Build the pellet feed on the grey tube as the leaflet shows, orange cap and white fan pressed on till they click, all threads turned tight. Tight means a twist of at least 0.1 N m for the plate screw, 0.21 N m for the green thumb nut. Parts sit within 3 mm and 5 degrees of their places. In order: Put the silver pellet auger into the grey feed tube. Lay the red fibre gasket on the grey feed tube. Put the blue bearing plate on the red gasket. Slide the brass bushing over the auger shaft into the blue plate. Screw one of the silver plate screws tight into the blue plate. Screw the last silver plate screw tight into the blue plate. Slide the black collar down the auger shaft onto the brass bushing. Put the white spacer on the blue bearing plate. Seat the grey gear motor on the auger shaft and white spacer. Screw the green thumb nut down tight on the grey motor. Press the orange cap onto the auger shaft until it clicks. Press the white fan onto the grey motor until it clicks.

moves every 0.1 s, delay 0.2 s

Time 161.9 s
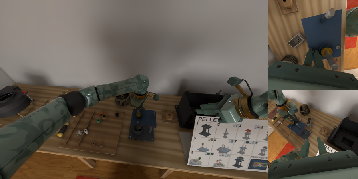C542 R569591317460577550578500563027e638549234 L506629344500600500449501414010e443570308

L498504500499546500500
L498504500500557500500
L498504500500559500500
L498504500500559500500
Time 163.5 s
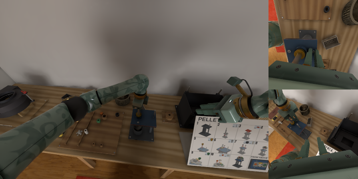C542 R569591317460577550578500563027e638549234 L506629344501600500540500591010e445575306

L498504500500560500500
L498504500500560501500
L498504499499560501500
L498504499499560500500
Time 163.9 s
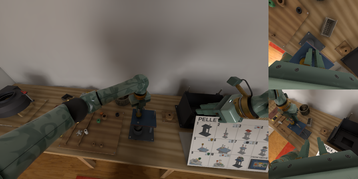C542 R569591317460577550578500563027e637549234 L506629344500600500596499529010e445577305

L497504499500560500500
L497504500500560501500
L497504500500560501500
L497504500500560500500
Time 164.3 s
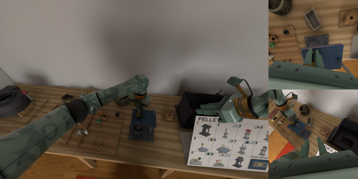C542 R569591317460577550578500563027e637549234 L506629344501600501585500447010e445578305

L497504500500556500500
L497504501500536501500
L497504501500515501500
hold
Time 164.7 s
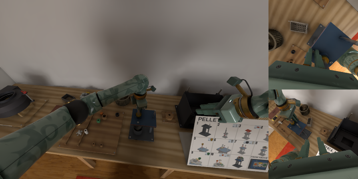C542 R569591317460577550578500563027e638549234 L506629344501600500521500402010e445578304

hold
L498504501500501500510
L498504501500501500505
hold
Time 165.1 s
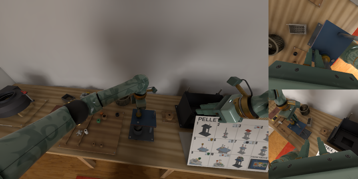C542 R569591317460577550578500563027e638549234 L506629344500600500515500401010e446578304

hold
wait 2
L498497500
L498489500500500500500
L499478501500497499500
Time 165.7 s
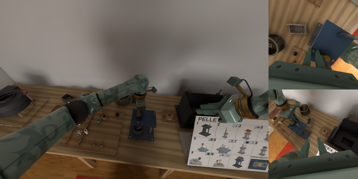C542 R569591317460577550578500563027e638549234 L506629344500600500515500401014e446578304

L497474503501493496500
L490481508502486492500e479501500
L481494513503478488500
L471507516506471485500
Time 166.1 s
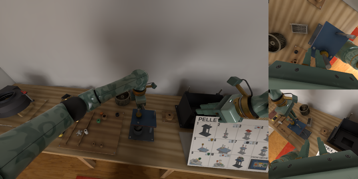C542 R569591317460577550578500563027e637549234 L505622345503600501520501402015e443575306

L463515517509468484500
L459522514511468485500
L457527512512468486500
L457532510512470488500
